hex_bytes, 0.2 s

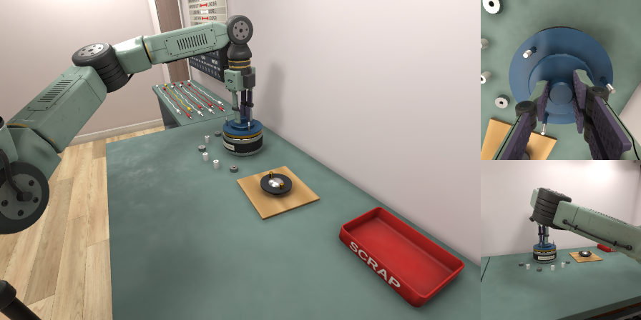R -6 285 711, 0 100 0, 69 0 72, 27. Base. Camera 403, -2 54 84, 100 4 0

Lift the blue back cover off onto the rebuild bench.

800800800800800800D74800800800
